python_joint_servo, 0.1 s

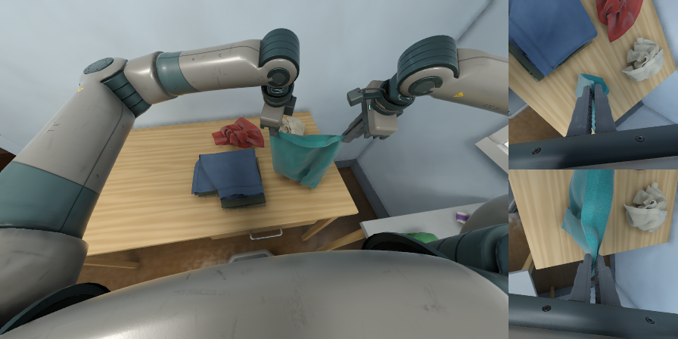R joints 88 74 -77 142 -99 94 -8, 451 -361 1126, 29 -7 -96, 93 -24 30, 7. L joints 87 2 -79 109 73 -98 -13, 511 -139 1126, 27 -13 -95, 85 -43 30, 6. Torso joints 813. Base. Head -9 57. Camera 125 -13 1524, 53 -8 -84, -15 -99 0
right.servo_j([1.535, 1.285, -1.351, 2.481, -1.732, 1.644, -0.148])
right.gripper.move(0.007)
left.servo_j([1.517, 0.035, -1.386, 1.900, 1.270, -1.709, -0.224])
left.gripper.move(0.006)
torso.move(0.813)
base.move(0.000, 0.000, 0.000)
head.move(-0.151, 1.001)

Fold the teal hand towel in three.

right.servo_j([1.591, 1.286, -1.316, 2.479, -1.753, 1.639, -0.217])
right.gripper.move(0.008)
left.servo_j([1.603, 0.040, -1.395, 1.959, 1.250, -1.729, -0.064])
left.gripper.move(0.007)
torso.move(0.817)
